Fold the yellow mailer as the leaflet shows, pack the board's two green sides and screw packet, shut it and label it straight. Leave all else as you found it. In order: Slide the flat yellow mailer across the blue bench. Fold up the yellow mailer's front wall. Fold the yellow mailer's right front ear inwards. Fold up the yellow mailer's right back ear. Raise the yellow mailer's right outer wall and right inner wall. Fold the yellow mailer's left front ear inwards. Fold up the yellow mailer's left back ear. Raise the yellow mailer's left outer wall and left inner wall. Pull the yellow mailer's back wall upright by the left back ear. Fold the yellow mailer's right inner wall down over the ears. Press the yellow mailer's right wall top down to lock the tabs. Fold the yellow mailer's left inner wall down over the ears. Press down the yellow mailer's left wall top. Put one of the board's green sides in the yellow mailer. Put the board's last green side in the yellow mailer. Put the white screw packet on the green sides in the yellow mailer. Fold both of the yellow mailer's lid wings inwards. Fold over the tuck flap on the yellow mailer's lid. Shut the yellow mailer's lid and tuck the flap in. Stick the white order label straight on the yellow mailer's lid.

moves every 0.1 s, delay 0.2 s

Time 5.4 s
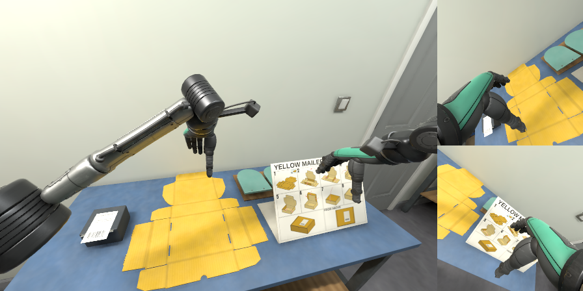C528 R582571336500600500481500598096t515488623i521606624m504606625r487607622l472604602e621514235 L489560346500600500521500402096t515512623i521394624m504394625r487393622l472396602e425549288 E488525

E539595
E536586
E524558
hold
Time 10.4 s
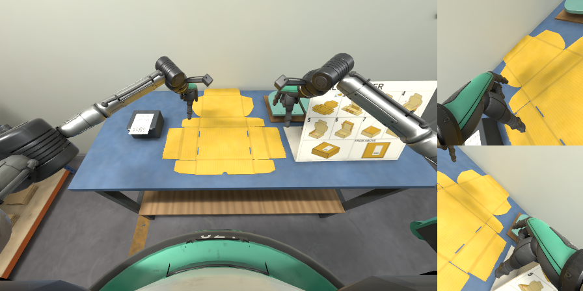C555 R552598359501600493487507599072t515488623i515605624m506544574r490540566l478539560e607563272 L468611378499600492486492401072t515512623i515395624m506457574r490460566l478461560e412561292 E499552

R485534539500497500500
R487530535
R489525529501498500500
R494514518
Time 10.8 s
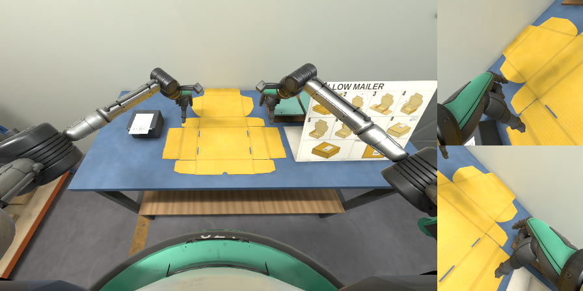C555 R546612375502600491483509598072t515488623i515605624m506544574r490540566l478539560e593568282 L462620382499600491485491402072t515512623i515395624m506457574r490460566l478461560e413563291 E499552

R499505507
hold
L500499500
hold
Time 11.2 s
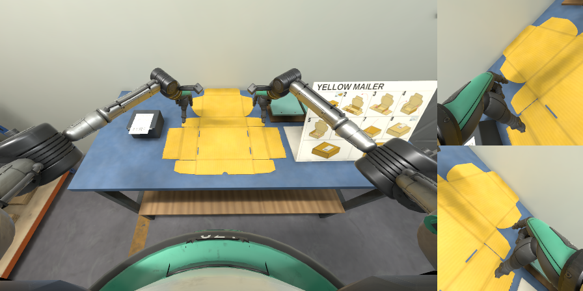C555 R542619383502600491481509598072t515488623i515605624m506544574r490540566l478539560e585569287 L462620382499600492485491402072t515512623i515395624m506457574r490460566l478461560e413563291 E499552

hold
hold
R500499501
R501499501
hold
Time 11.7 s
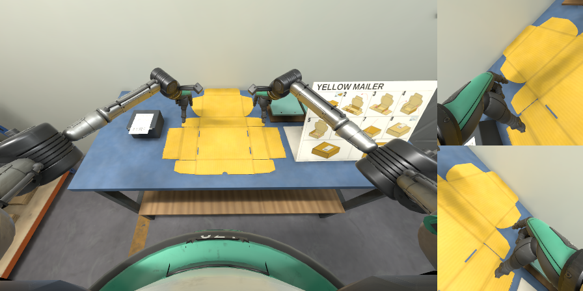C555 R543619383502600492481508598072t515488623i515605624m506544574r490540566l478539560e586569287 L462620383499600492485491402072t515512623i515395624m506457574r490460566l478461560e413563291 E499552

hold
hold
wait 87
R499515500 L500516499e502502499
R499531501 L500531499
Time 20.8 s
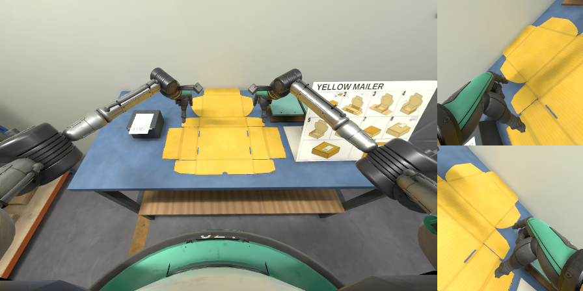C555 R543619383502600492481508598072t515488623i515605624m506544574r490540566l478539560e585569287 L462620383499600492485491402072t515512623i515395624m506457574r490460566l478461560e412563291 E499552

R499538501 L500537499
R499532501 L500531499
R497523499 L502523498
R495514498 L504514498
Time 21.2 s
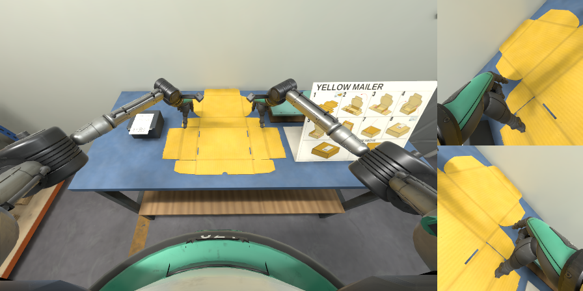C554 R543629383502600492481509598072t515488623i515605624m506544574r490540566l478539560e582572287 L462630382499600491485491402072t515512623i515395624m506457574r490460566l478461560e415565291 E499552

R492507496 L509507497
R490503495 L511503496
R492502496 L508502496
R496501499499500500500
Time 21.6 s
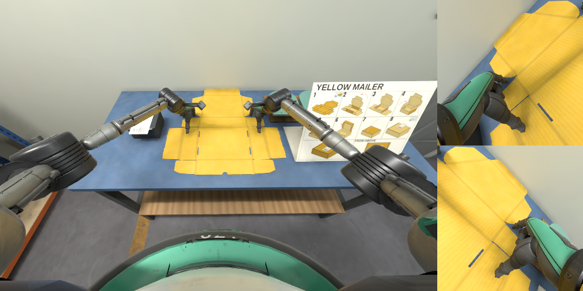C554 R541636383502600492481508598072t515488623i515606623m506544574r490540566l478539560e580574287 L464636382499600492485492402072t515512623i514394623m506457574r490460566l478461560e418568291 E499552

R499501500
Ri502498501 Li502502501
L500501500499501500500
hold
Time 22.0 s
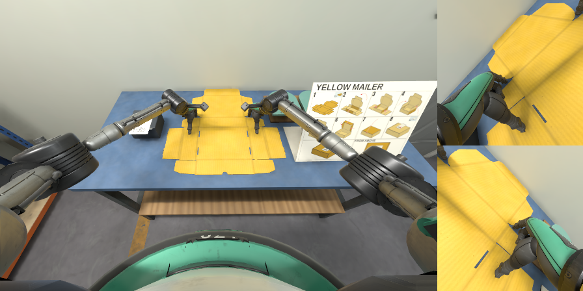C554 R539636382502600492481508598072t515488623i514606623m506544574r490540566l478539560e580574287 L466637381499600492485492401073t515512623i514393623m506457574r490460566l478461560e418568290 E499552

Ri502498501 Li502503501
Li502503501
R499501497i502498501 L501501496
R496500486 L502501485i502503501
R494500474i502498501 L502501474
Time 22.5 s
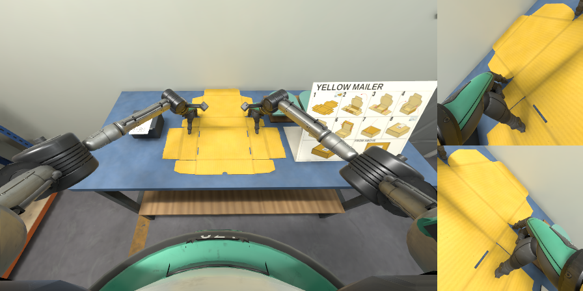C554 R539636382502600492481508598072t515488623i515606623m506544574r490540566l478539560e580574287 L466637381499600492484492402072t515512623i515394623m506457574r490460566l478461560e418568291 E499552

R494500465e522505481 L500501466
R496500463 L498501462i501505502
R496500462i501497501 L496502461i501506502e474501482
R494500463 L493502462i500508502e474499482
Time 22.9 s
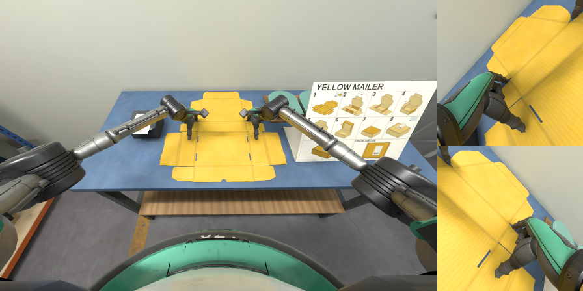C555 R537636372502600493481508598072t515488623i516606624m506544574r490540566l478539560e585576281 L466636371499600493484493402072t515512623i516394623m506457574r490460566l478461560e412570286 E499552

R490500465 L489502464i500508502e475498481
R486500466 L486502465i500508502e475497479
R484500466i500499500 L483503465i500509502
R485501466 L483503465i500509502
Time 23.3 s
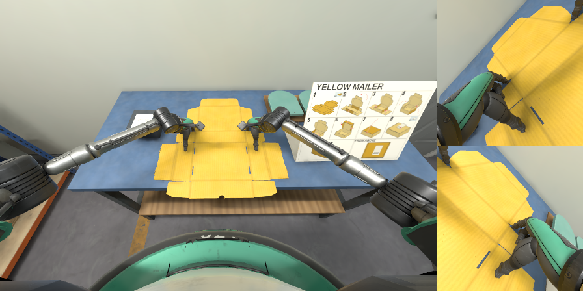C554 R534636357502600492481508598072t515488623i516605624m506544574r490540566l478539560e593578273 L463636357499600493484493401070t515512623i516397624m506457574r490460566l478461560e401570278 E499552

R485500467i499498500 L483503464i500509502
R486499468i499497501 L484502465i500510502
R489497472i500496501 L484500470
R493492478500499500500i500495501 L484494476498501500500
